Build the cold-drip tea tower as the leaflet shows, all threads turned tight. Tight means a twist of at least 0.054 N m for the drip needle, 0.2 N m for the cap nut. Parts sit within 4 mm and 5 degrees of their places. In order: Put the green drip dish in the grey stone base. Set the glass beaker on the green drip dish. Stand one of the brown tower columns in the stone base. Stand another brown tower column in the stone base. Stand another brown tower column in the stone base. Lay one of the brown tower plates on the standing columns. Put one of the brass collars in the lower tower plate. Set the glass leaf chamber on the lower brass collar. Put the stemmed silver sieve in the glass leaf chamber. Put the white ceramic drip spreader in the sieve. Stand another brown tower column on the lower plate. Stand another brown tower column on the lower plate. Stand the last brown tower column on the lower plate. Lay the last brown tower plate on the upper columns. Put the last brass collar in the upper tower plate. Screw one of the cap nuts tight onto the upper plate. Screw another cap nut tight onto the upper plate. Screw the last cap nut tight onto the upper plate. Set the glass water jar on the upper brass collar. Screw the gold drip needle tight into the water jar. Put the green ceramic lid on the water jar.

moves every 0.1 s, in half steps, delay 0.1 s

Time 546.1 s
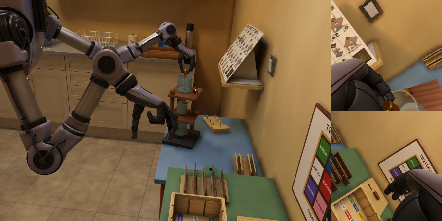C523 R495591427513595472598492517089t515495624i525599625m505599625r489540566l473538559e420612424 L530595604500600500400500502013t515468624i522440625m505440625r489460566l473463559e438577574

L500504500t506459478i498520491m500520489r500500497
L500514500r500500497l500500498
L500522500500506500500r500500497l500500498
L498522500500520502500t506462479r500500497l500500498
L497522497499538504500i498519492m500519490r500499497l500500498
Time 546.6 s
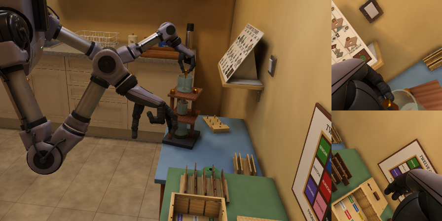C523 R495591427513595472598492517089t515495624i525599625m505599625r489540566l473538559e420612424 L530595604501600501400501504008t515464624i522440624m505440625r489460561l473462556e438577574

L497522497499556504500
L497522497500568502500t505463480i499518493m500518491r500499498l500499498
L497522497498570501500
L495522497497566503500t503464481m500517491r500499498l500499498
L495522497497556503500t502465482m500516492
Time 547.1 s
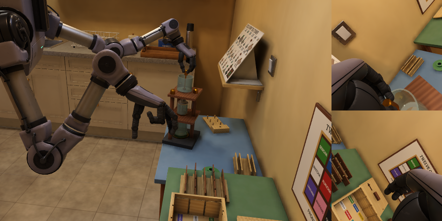C523 R495592427513595472598492517089t515495624i525599625m505599625r489540566l473538559e420612424 L530595604501600501413500550008t518463624i522440625m505442624r488459558l473462553e441566581

L495520495500540502500t500466482m500514492r500499499l500499499
L496520493500520502500t498467483i499518493m500513493r500499499l500499499
Lm500512494l500499499
hold
hold
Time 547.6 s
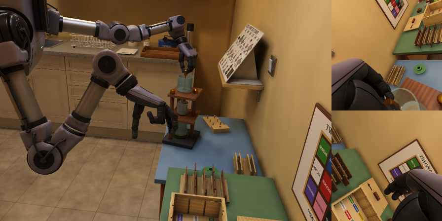C523 R495592427513595472598492517089t515495624i525599625m505599625r489540566l473538559e420612424 L530596605501600501432500573007t522463623i522439625m505443624r488457556l472460551e446549584

L496510493
L494504492t496475489i499514495m500509495
L495502495t499491497i500505498m500504498
Lt501500500i500500499m500501499
L499504498t501501500i500500499m500501499
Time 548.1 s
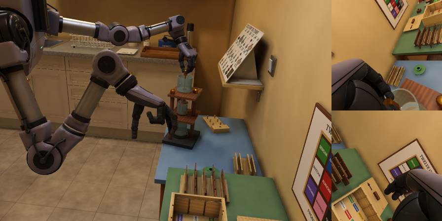C523 R495592427513595472598492517089t515495624i525599625m505599625r489540566l473538559e420612424 L530595604500600500432500573008t520463624i522438625m505442625r488457556l472460551e446551584

Li500499500m500500499
Lt500500499m500499500
Lt500502499i500497500m500497500
Lt498507500i501494501m500491501r500501503l500501502
Lt496508500i500495500m500490501r500502506l501502505
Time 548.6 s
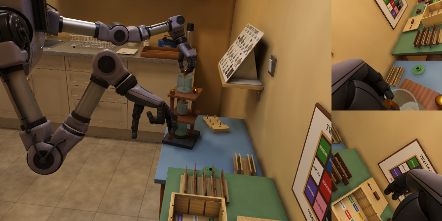C523 R495591427513595472598492517089t515495624i525599625m505599625r489540566l473538559e420612424 L529596604500600500432500573015t521467623i522436625m505440624r488457556l472460551e446550584

Lt495506501m500493501r500502507l501502505
L500496500t496502501i500501500m500498501r500502506l500501505
L500478500i500501500m500501500r500501504l500500504
L499458498t499502500i500498500m500498500r500500503l500500503
L494458484502494500500t499506500i501494500m500494500r500500502
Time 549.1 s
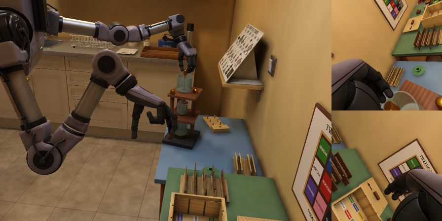C523 R495591427513595472598492517089t515495624i525599625m505599625r489540566l473538559e420612424 L529593603500600500432500573026t516474625i522433625m505432625r489460564l473462558e446550584

L484470465503486503500t499509500i501491500m500491500l500500501
L476494447505480505500m500493500
L475520436504476507500t500505500
L474548430502472507500
L475560428500472502500i500499500
